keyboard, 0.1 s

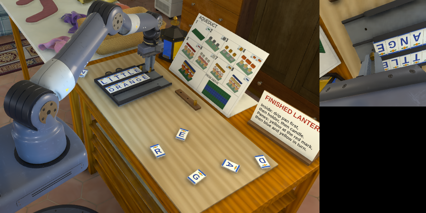R 5 807 1256, -1 100 -1, -79 -1 -61, 12. Base. Camera 878, 4 64 77, 100 -6 0

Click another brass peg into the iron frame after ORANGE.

> f5 x12
